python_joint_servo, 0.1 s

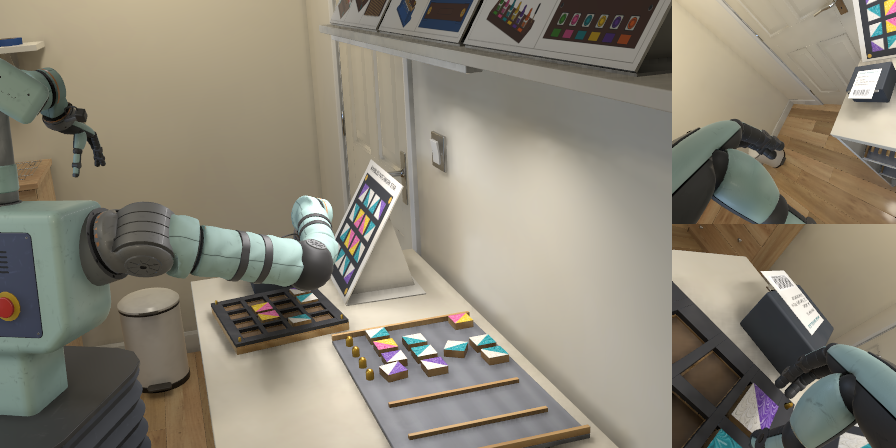R joints 47 57 -31 78 95 -69 2, 595 -323 59, 0 0 -100, 84 55 0, 43, tips 13 11 105, 18 67 106, 3 67 105. L joints 146 59 -97 118 127 -88 113, 402 54 379, -1 0 -100, -100 0 1, 81, tips 13 10 103, 18 -89 104, 3 -90 105. Torso joints 255. Base. Camera -1067 -868 717, 92 25 -29, 24 -97 -8
right.servo_j([0.814, 0.995, -0.549, 1.363, 1.660, -1.203, 0.042])
right.gripper.move(0.043)
right.move_thumb(0.013, 0.011, 0.105)
right.move_index(0.018, 0.067, 0.106)
right.move_middle(0.003, 0.067, 0.105)
left.servo_j([2.546, 1.031, -1.700, 2.067, 2.208, -1.543, 1.974])
left.gripper.move(0.081)
left.move_thumb(0.013, 0.010, 0.103)
left.move_index(0.018, -0.089, 0.104)
left.move_middle(0.003, -0.090, 0.105)
torso.move(0.255)
base.move(0.000, 0.000, 0.000)

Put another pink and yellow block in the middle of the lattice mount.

right.servo_j([0.782, 1.089, -0.528, 1.441, 1.642, -1.201, 0.186])
right.gripper.move(0.042)
right.move_thumb(0.013, 0.012, 0.105)
left.servo_j([2.547, 1.030, -1.700, 2.068, 2.209, -1.543, 1.976])
